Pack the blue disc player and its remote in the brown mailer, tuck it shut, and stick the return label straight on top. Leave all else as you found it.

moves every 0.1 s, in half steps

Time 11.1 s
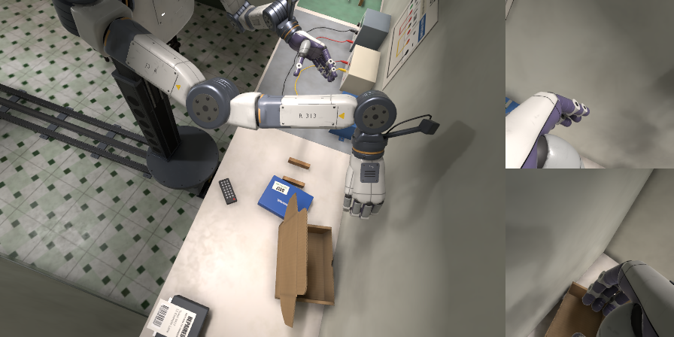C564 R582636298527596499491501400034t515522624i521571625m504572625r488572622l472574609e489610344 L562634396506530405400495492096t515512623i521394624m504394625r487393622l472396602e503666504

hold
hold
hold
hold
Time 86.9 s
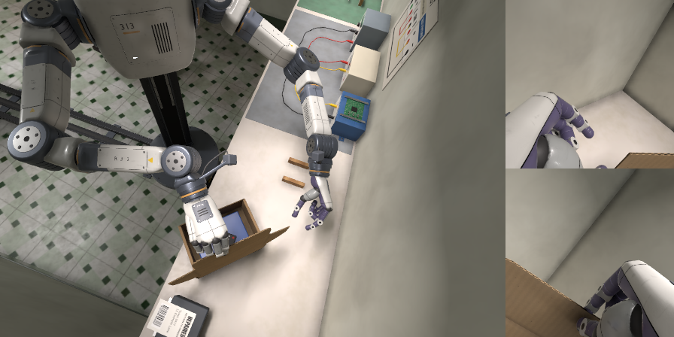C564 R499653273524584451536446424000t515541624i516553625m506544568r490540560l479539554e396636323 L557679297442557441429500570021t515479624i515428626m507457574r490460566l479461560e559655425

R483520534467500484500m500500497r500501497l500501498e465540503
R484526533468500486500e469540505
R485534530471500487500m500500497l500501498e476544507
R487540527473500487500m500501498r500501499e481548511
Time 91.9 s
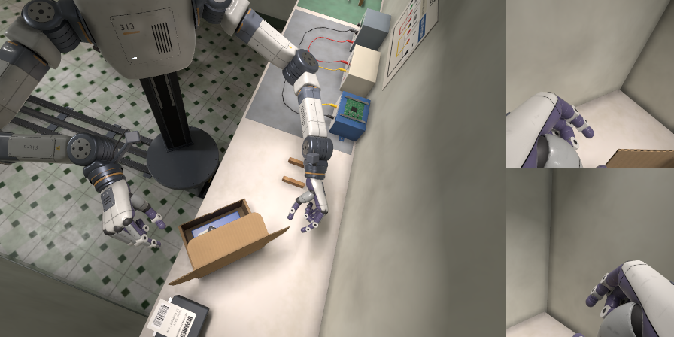C564 R465642278566566463503449414021t514522624i515572625m507543574r490541566l478538559e351639328 L553679296442557441429500570021t515479624i515428626m507457574r490460566l479461560e558655424

R480532448536492484500e480490507
R480546445536492484500
R482562444534492486500
R484578440533492488500
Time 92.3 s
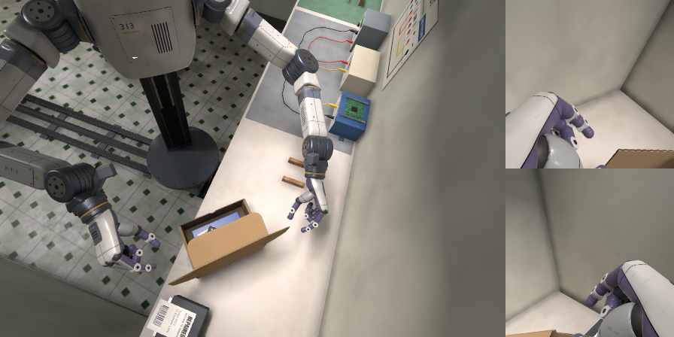C564 R462652267575565486505473404021t514522624i515572625m507543574r490541566l478538559e348638329 L553679296442557441429500570021t515479624i515428626m507457574r490460566l479461560e558655424

R487590440531494488500
R490600441529494489500
R492598447527494490500e525502490
R489586451523496491500e530496486
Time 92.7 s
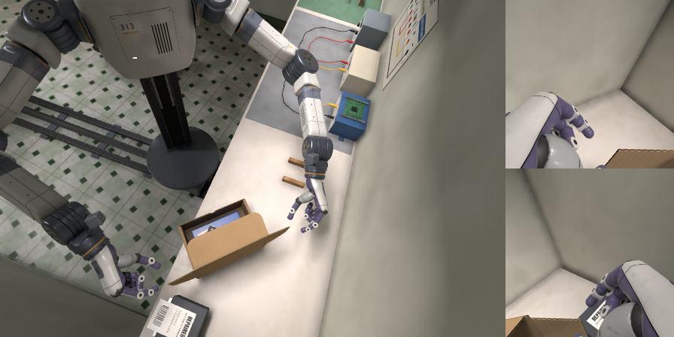C564 R460671256579561502508493401021t514522624i515572625m507543574r490541566l478538559e352640328 L553679296442557441429500570021t515479624i515428626m507457574r490460566l479461560e558655424

R491566460517498493500
R495548472513498493500
R497528485
R498514494504500499500
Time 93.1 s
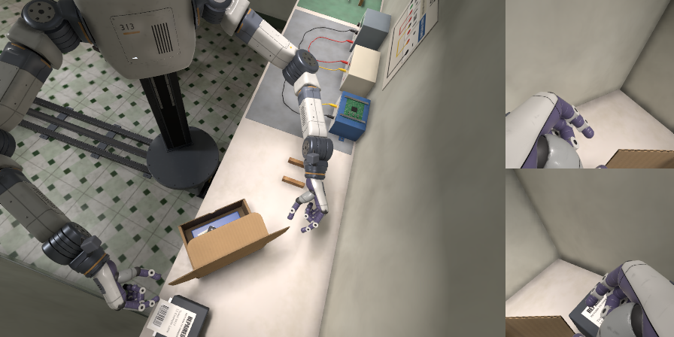C564 R459679251581558507509500400021t514522624i515572625m507543574r490541566l478538559e356641327 L553679296442557441429500570021t515479624i515428626m507457574r490460566l479461560e558655424

hold
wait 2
R500500500
hold
L500498500
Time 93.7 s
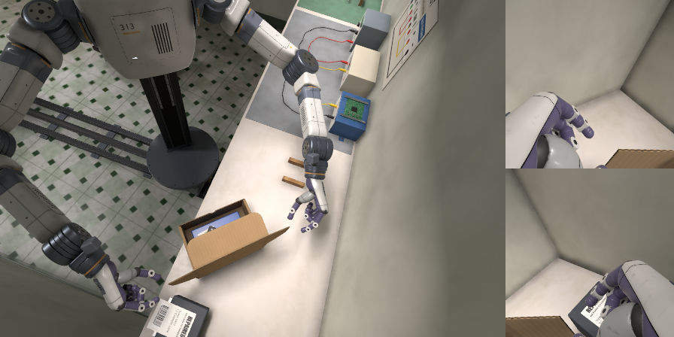C564 R459679251581558508509500400021t514522624i515572625m507543574r490541566l478538559e356641327 L553679296442557441429500570021t515479624i515428626m507457574r490460566l479461560e558655424

hold
hold
R516506501t501502500i500499500 L489504491t500497499i500504499l500500499
R531510502t501508499i501494499m500500499r500500498l501501499 L476510483t501491498i501509498m500500498r500499498l500500498
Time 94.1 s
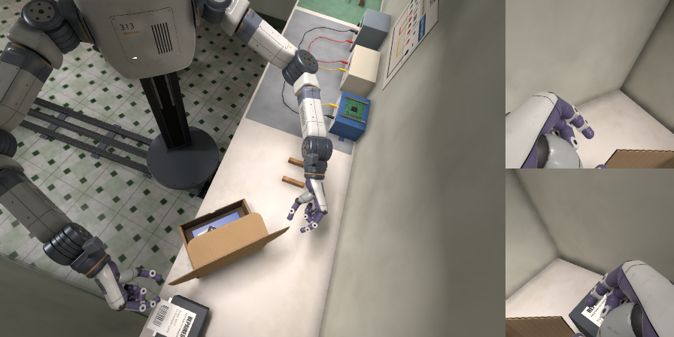C564 R461680251581558508509500400019t515523624i515571625m507543574r490541566l478539559e357642327 L552679295442557441429500570018t515477624i515430625m507457574r490460566l478461560e558655424

R542514507t500505500i500497500m499500500r500499500l501501501 L464514477t500495500i500505500m499500500r500499500l501500500
R540512508i500497501 L464514477
R534510513t500501501r500500501l500500501 L468510483t499499501i499500501m500500501r500500501l500500501
R525506511t500499500 L475506489t500497499i500504499
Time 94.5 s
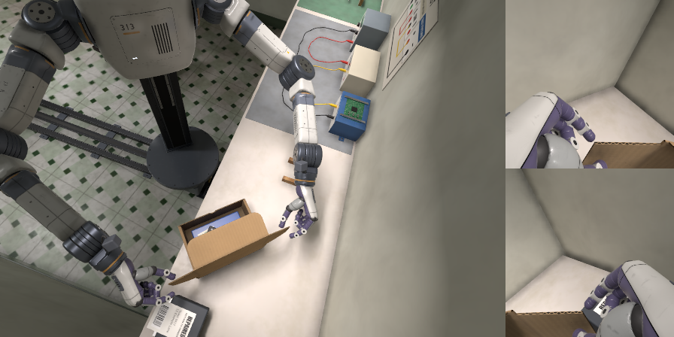C564 R468682253581558508509500400013t515527624i515568626m506543574r490540566l479539560e362643325 L545682291442557442429500570012t515472624i515434625m506457574r490459566l479461560e555658419

R515504507t501506499i501494499r500501499l500500499 L487502495t500499500i500502500
R507502503t500501500i500498500r499500500l500499500 Lt500494499i501507499m500500499r500500499l500500499
Rt500506499i500494498m500501500r500500499l500500499 Lt500502501i500499501m500499500r500501500l501500500
Rt500502500i500497500m500501501r500500501l500500501 Lt500496499i500505499m500500499r500500499l500500499
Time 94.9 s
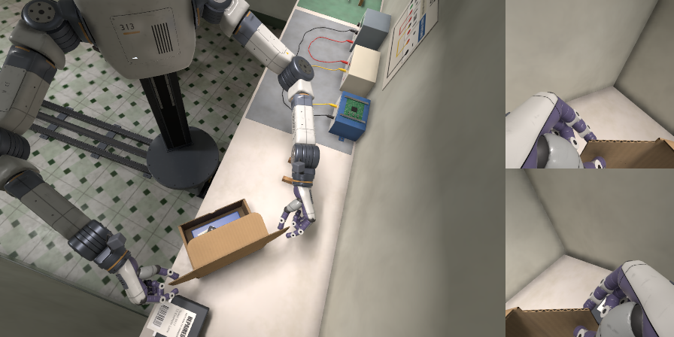C564 R469682254581558508509500400007t515531624i516563625m506543573r490540565l479539559e364644325 L544682290442557441429500570008t515470624i516437625m506456574r490460566l479461559e554658419

Rt500503500i500497500 Lt500498501i500503501m500500501r499500500l500500501
Li500504500
Rt500502501i500497501 Lt500498501i501504501
Rt500503500i500496500l500500499 Lt500495500i501506500
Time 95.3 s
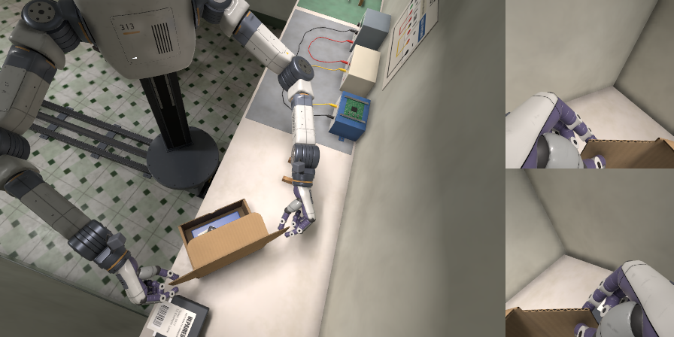C564 R469682254581558508509500400004t515534624i516560626m506544574r490540566l478539560e364644325 L544682290442557441429500570002t515466625i516442626m506457574r489460566l478461560e554658419

Rt500504500i500495500 Lt500495500i501506500r501500500l501500500
Rt500505500i501494500 Lt500495500i501506499
Lt499495500
Rt500504500i501494499 Lt500496499i500504499
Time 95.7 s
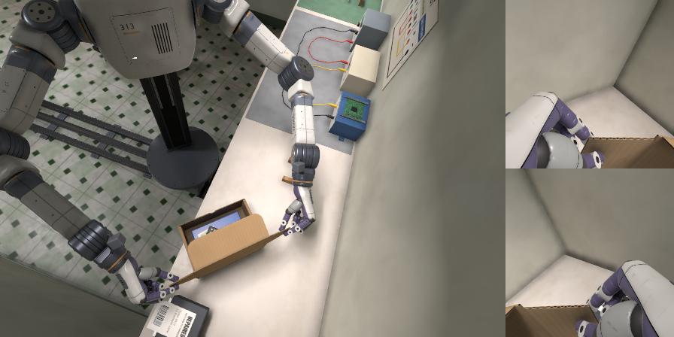C564 R469682254581558508509500400000t515537625i517555626m506544574r490540566l478539559e364644325 L544682290442557441429500570000t515462625i517447626m506457574r490460566l479461560e554658419

Rt500504498i500494498m500500499r500500499 Lt501489495i502512495m500500498r500500498l500500498
Rt501512495i502487494m500500497r500500497l501500498 Lt502482492i503520491m500500497r500500497l500500497
Rt502519492i503481491 Lt503479491i504521490m500500497
R498500501t502521491m500500497r500500497l501501497 L498500501500498500500m500500497r499500497l501500497
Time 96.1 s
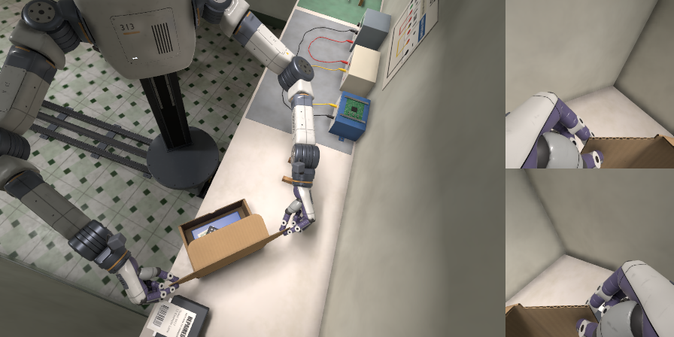C564 R469683254581558508509500400000t515539624i519552625m506544572r490540564l479539557e364644325 L544682290442557442429500570000t515461624i517449625m506457571r491460563l479461557e554658419

R497500507500504500500t502520492i502482492m500500497r500500497 L496500505500494500500m500500497r499500497
R497500512500512500500i501482491m500500497r500500497l501500498e488506504 L493502510500486500500m500500497r500500497l501499498e501508512
R498500521500522500500t502518493i501481491m500500497r500500497l500500498e484526512 L486502518502478499500m500500497r500500497l500500498
R497500527500530500500m501500497r500500497l500500498e484546519 L481502521502470499500
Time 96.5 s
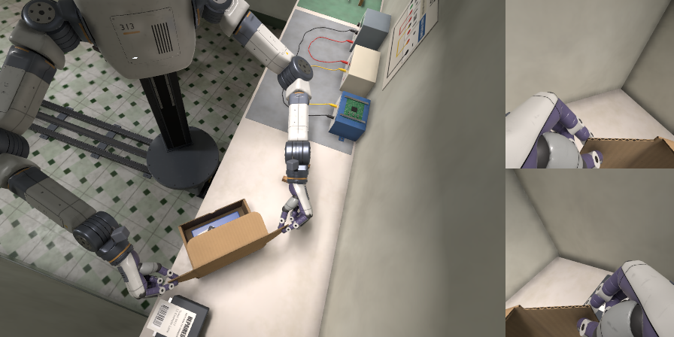C564 R469683256581558502502500400000t515540623i517552625m506544568r490540561l479540555e362646326 L543682292448557437423500564000t514461624i517449625m506457568r490460560l479460555e554660421

R498500531500534500500 L476502522500466500500m500500497r500499497l500500498
R500500534500532500500m500500497r500501497l500501498 L474500521498468501500
R504500536499528498500 L470500519498474501500m500500497l500499498
R508500539499522498500t504513495i503485494l500500499 L466500517500478500500t504486495i503516494
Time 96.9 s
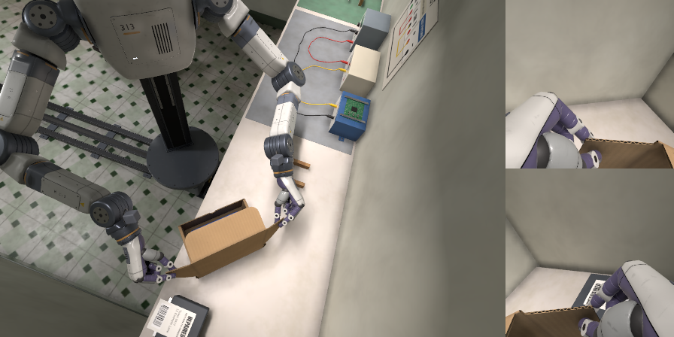C564 R467683261579558482478500402000t513541623i516553625m506544565r490541557l478541552e360655330 L540682296464558427410500544000t513459623i516448625m506456564r490459557l479460552e550668424

R514500540499516498500t502504499i501495498m500500501r500499501l500499501 L462498515500484500500t501496499i501506498m500500501l500500501
R518498539t501497501i499500500 L460498514498492501500t501503500i500501499r500500501
R521500539t501494501i498500499 L461500511t502506501i500499499
R517502534500496500500t502497501i500498499 L463502510500504500500t501502501i500502499
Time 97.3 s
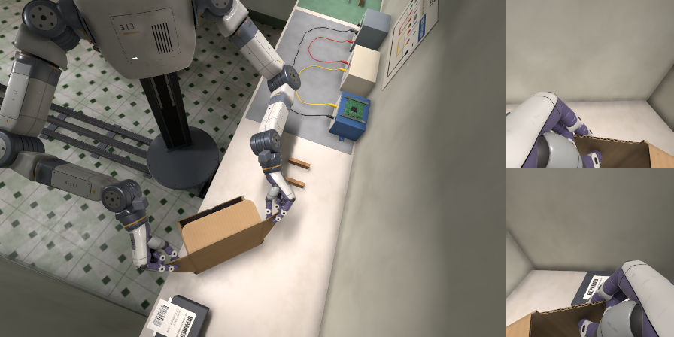C564 R468682267578558477472499404000t513539623i516558626m506545566r490540558l478540553e361659332 L534682299468557424408500539000t514462623i516443626m507456565r490459558l478460553e547673424

R518504536502490499500t501497500i500499499 L461504508500510500500t500502500i500501499
R524506537503484500500t501494500i500501498m500499501r500500501l500500501 L457504506501516502500t500506500i500497498m500501501
R525508539503482500500i500499497m500498504r500500502l500500502e498492497 L457508506501518502500t501506500i500500497m500502504r500500503l500500502
R528510536501480502500t501494501i500496497m500499507 L461510504503518500500t501505501i500502498m500502506r500500504
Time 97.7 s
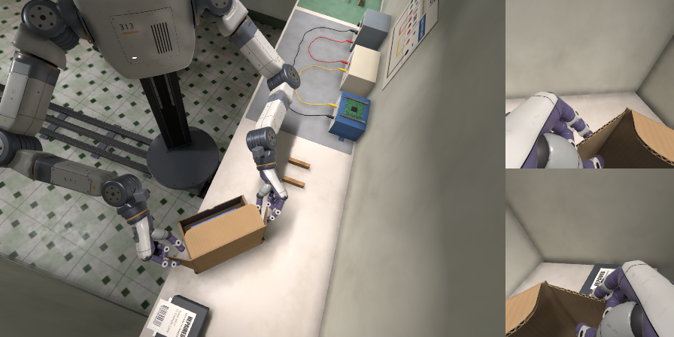C564 R471682273580557483480500402008t514533623i515570626m507543567r490540560l478540555e359659332 L527682301462557427411500546005t514467624i515435625m507458568r490459560l478460554e547673425

R528512532501482502500t501495501i500494497m500500507r500501504 L464510501500516500500t501504501i500500499m499499508r500501503
R527510530501482502500t500495501m499500507r500500504l501500502 L466508500500516500500t501505501i500499499m499498505r500500502l500500502
R523510528503484500500t500496500m499501506r500500504 L468508501501516502500i500499499m500498503r500500502e506492501
R518508522503488500500m500501503 L473506500501512502500r500500503e506490498
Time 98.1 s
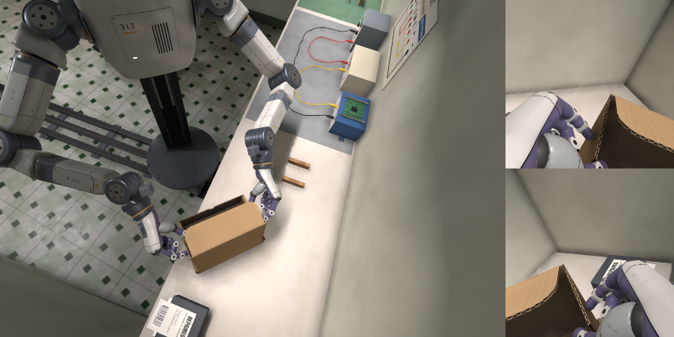C564 R475684279581558491489500401012t515528624i515567624m506543575r490540565l479540557e359659332 L522683302456557431416500554015t515473625i514429625m506456574r490459563l478460557e548673426

R512506513m500501500r500500502l500500502 L479506498501508502500t500501499i501504499l500500502e503494498
R505504507500494500500t500496500i500499500 L487504499t500496499i501502499r500500502e502498499
R488496497501494502500t500497500l500500502 L506498505503506498500t500496499i501503500
R471488487501494504500t500494500i500504500 L527490513505508497500t499502500i501501501l501501502
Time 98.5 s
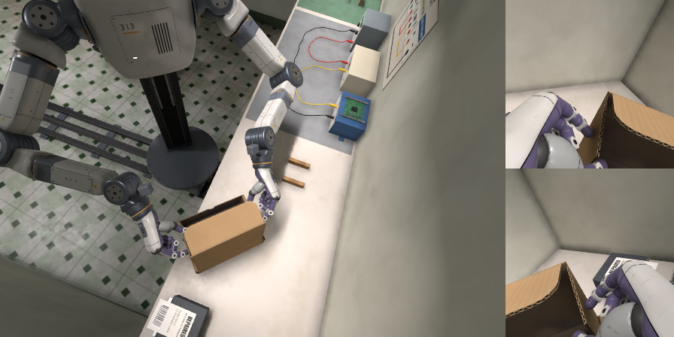C564 R473684279581558493492500400017t515524624i515569625m506543574r490540566l479540559e358658332 L522683303455558432417500556015t515472624i514427625m507456574r490459566l478460558e549672427

R454480477500494507500i501504500 L546480519505508497500t500507500i501500501
R444480474500494507500t501494500i501506500l500499501 L557476525505506497500t500510500i501497500
R441480466502494506500t500496500i500505500 L565480522505506497500
R443486458501494504500t500495500i499505500e463458500 L569486514503506498500t500506500i500496500
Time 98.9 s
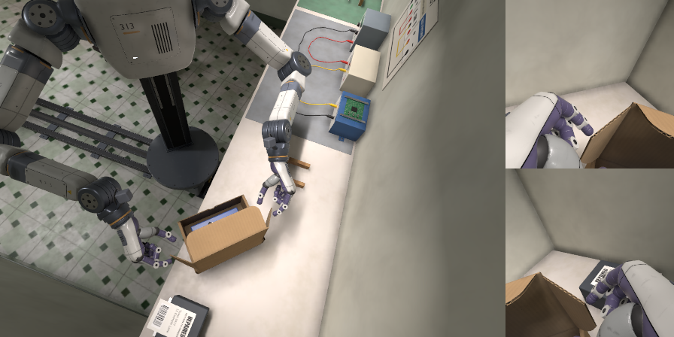C564 R464680274579561496495500400026t515519624i515575625m506543574r490540566l478539560e350651332 L532680307453561436419500559025t515481624i515424625m507456574r490459566l479461560e556665432

R451492449501494502500t500497500e472458498 L571492503503506500500
R458498441500492500500 L573498495500508500500
R477502437500490500500 L564502479500510500500
R493506436500490500500 L553508464500512500500
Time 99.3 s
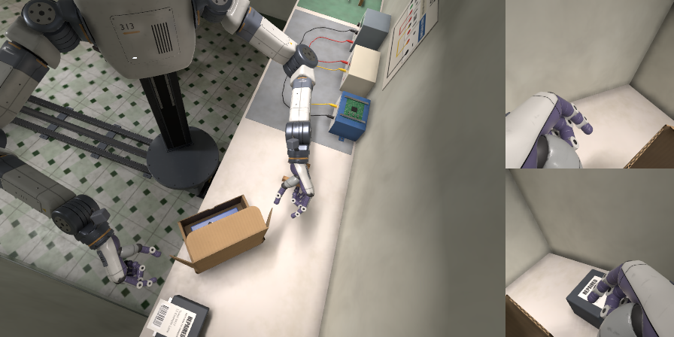C564 R456680262578562502502500400030t515516624i515578625m506543574r490540566l478539560e348644331 L546679306449562439423500564030t515484624i515422626m507456574r490459566l479461560e559658434

R505506445500492500500 L538506460500510500500
R507506458500494500500 L526506467500506500500
R504502478 L513502483
R503498493500498500500 L505498494
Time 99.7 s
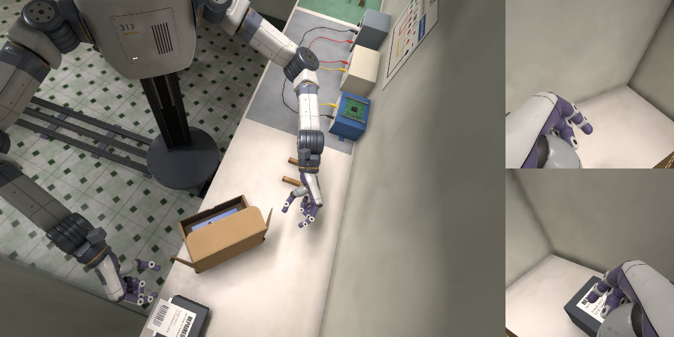C564 R458680255578562505506500400030t515516624i515578625m506543574r490540566l478539560e353641328 L551680300447561442426500567030t515484624i515422626m507456574r490459566l479461560e559656428

L501498502500500500500e503492500
hold
R500502500
L499502498
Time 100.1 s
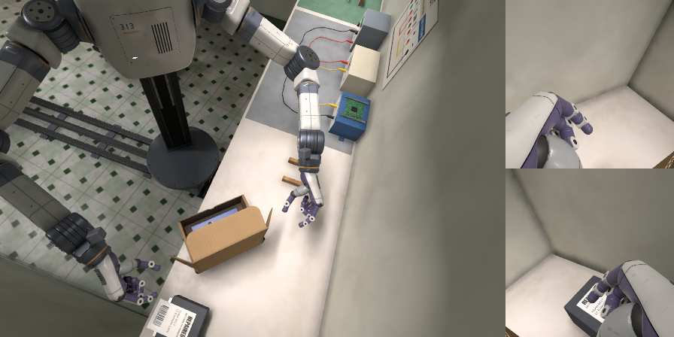C564 R458680255578562505506500400030t515516624i515578625m506543574r490540566l478539560e353641328 L551680300447561442426500567030t515484624i515422626m507456574r490459566l479461560e559655428

hold
hold
R497500500
R497500500
hold
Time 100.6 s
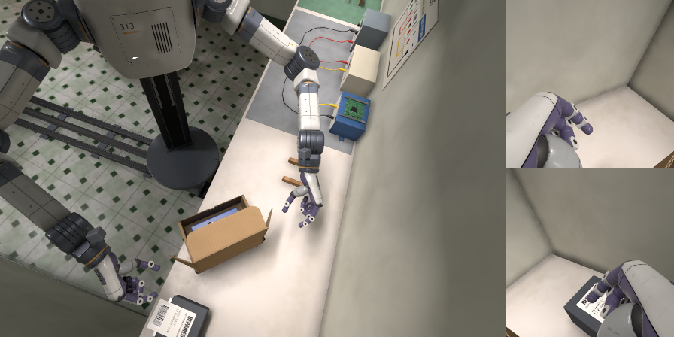C564 R457680255578562505506500400030t515516624i515578625m506543574r490540566l478539560e353641328 L551680300447561442426500567030t515484624i515422626m507456574r490459566l479461560e559655428

hold
R520500500498496501500 L486502488499504498500
R540498501496492501500 L473502475499508496500
R556498499494488502500 L462502468498512494500
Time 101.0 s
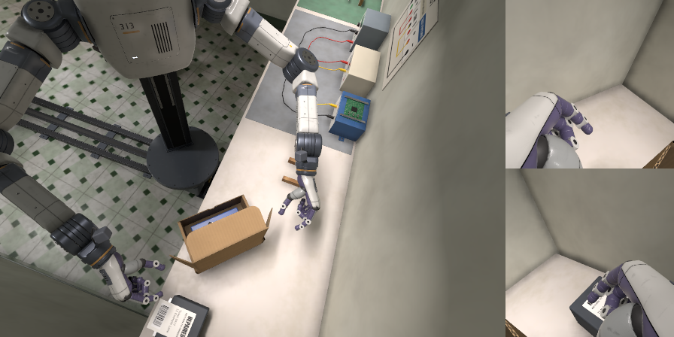C564 R462680256578562506509499400030t515516624i515578625m506543574r490540566l478539560e356641327 L547680297446562443428502570030t515484624i515422626m507456574r490459566l479461560e558656426

R554500500494488502500 L462502471500514493500
R545500512495484503500 L461504484499518496500
R530500525497480502500 L462502495500522497500
R523500528498474501500 L467500499500528500500
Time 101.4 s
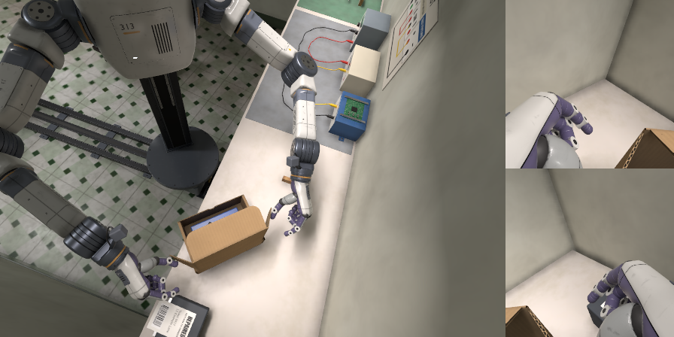C564 R470680259576564514521496402030t515516624i515578625m506543574r490540566l478539560e362641325 L540681295441564451438504578030t515484624i515422626m507456574r490459566l479461560e556655421

R523502528501470502500e518510497 L468498493502534499500
R527502525501466502500e529522499 L472500488500538497500
R531502522498462501500e539530499 L471500484499540498500t501501500
R534502523497458500500t501499500 L471500487499540498500t501501500
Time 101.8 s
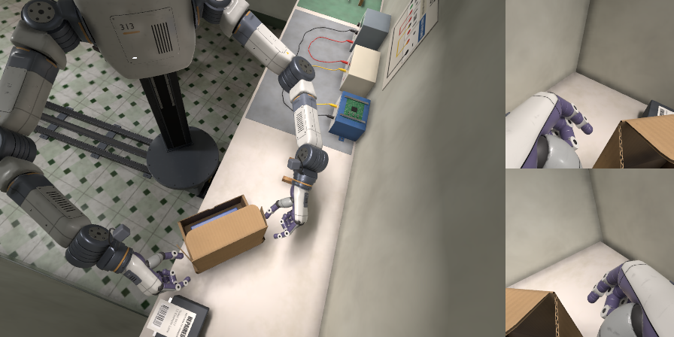C564 R475681264570565531543496410029t514516624i515578625m506543574r490540566l478539560e367644325 L534681293431564467460504592030t514485624i515422626m507456574r490459566l479461560e554655415

R534502523496458501500i500500501 L466502490499540498500
R527502525494464499500 L467502499494532495500
R519504526490470497500 L471506511487522492500t502499500i500502500
R503508532484480494500t502500501 L479510525483512490500i500501500
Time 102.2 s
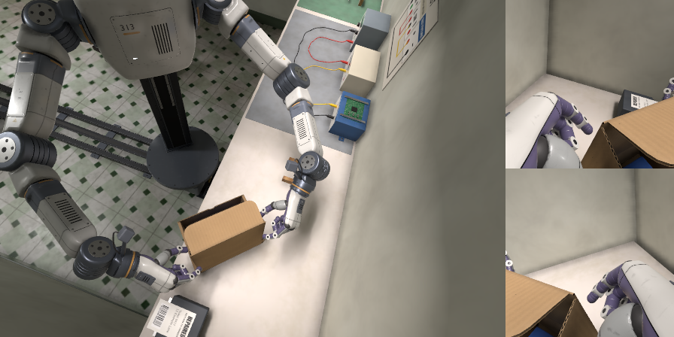C564 R479681269561566544563492423030t514515624i515578626m506543574r490540566l478539560e376649325 L528682294428566478479510597029t514484624i515423626m506456574r490459566l479461560e549657409

R491512536480490492500i501498500 L482514533480506490500i500501500e513524542
R485516538477498489500t502505500i501494499m500500499r500500499l501500499 L483516534479502491500e514524551
R483518534477500489500t501501500i500498500m500500499r499500500 L482518533477502489500i500501500
R484520533477500489500t501501500m500500501 L483522532477500489500t501494500i500507499m500500499l500499499
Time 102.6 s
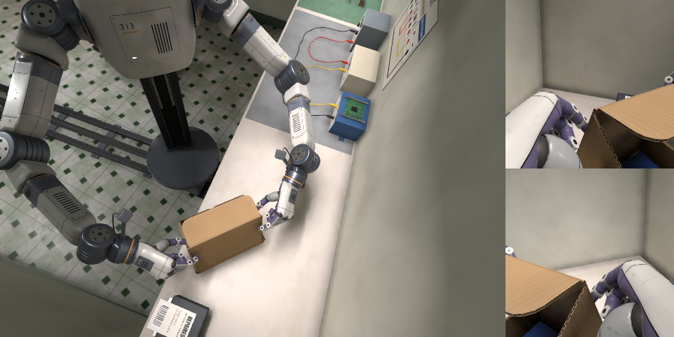C564 R476684276565568535564476427028t514517624i515576626m506543574r490540566l479539559e368655328 L525685300433568470483526595029t514483624i515422626m507456574r490459566l479461560e552662418

R483524532477500489500t501501500m500500501 L486524532477500489500t501488499i501514498m500500497r500500497l500500498
R485528530476500487500 L486528532476500490500t502482497i502520496l501500497
R487528529475500486500t502502500 L487530529476500490500t502488498i502515498m500500497r500500497l501500497
R488530528473500487500 L487534527476500490500i500509499m500500497r500500497
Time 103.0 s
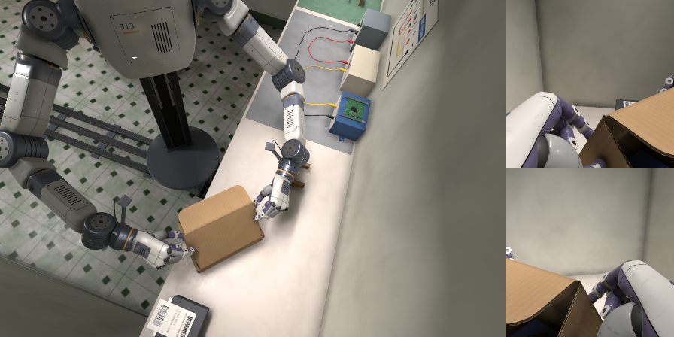C564 R473689281571567524562459433028t514517625i515576626m506543575r490540566l479539559e360663334 L522689305438566458485542589012t514472623i517433624m507456570r491460562l479461556e551669427

R489532525475500489500 L489536523476500490500t501499500i500503500m500500497l500500498
R491534521476500487500 L491538521477500489500t501501501i500501500m500500497r499500497l500500498
R493532517479500488500t502502500 L491536519479500491500t501503501i500499500m500500497l500499498
R494524512483500490500 L494528512484500492500t500503501i499499500m500500499r500499499
